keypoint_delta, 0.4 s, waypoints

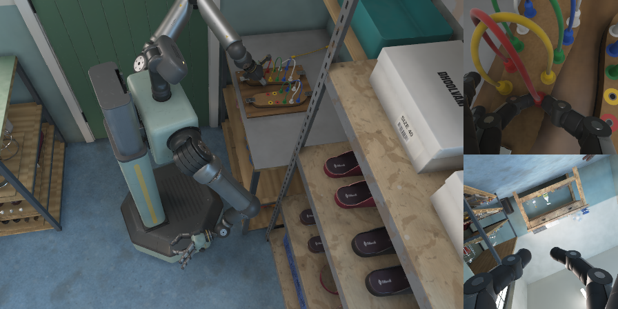R -194 1678 558, -94 7 -34, 30 -30 -91, 22, tips 0 -21 145, 23 103 129, 0 19 147, -23 103 129. L 202 1259 1235, 47 81 34, 42 13 -90, 4, tips 0 9 141, 23 -78 145, 0 -13 146, -23 -77 145. Base. Camera 2089, 4 84 54, 100 -4 0

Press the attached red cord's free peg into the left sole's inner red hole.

R501499500499501501499501501t500500500i500500500m500500500r500500500 L501499502495501503499502495t500501500i500500500m500501500r500500500 B500500500
